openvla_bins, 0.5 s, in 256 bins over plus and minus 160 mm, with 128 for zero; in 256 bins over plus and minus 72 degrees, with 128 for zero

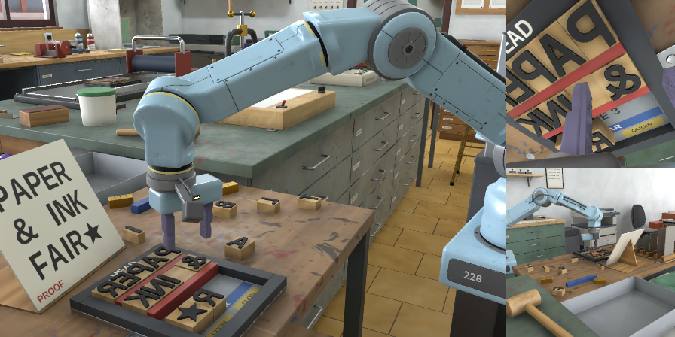R -120 107 728, -4 94 33, 78 -18 60, 53. Base. Camera 388, 0 -95 -30

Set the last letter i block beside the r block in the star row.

105 111 181 130 36 105 188 128 128 128
